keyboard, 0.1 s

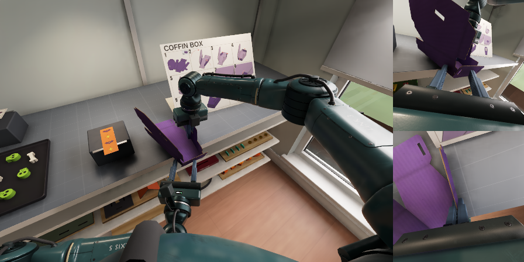R -24 453 463, -4 100 -2, 91 5 40, 1. L -37 445 320, 7 0 100, 100 -2 -8, 50. Base. Head -14 43. Camera 1307, 0 68 73, 100 0 0

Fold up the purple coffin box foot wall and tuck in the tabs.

R> x1 L> a2 r1 w2 x1
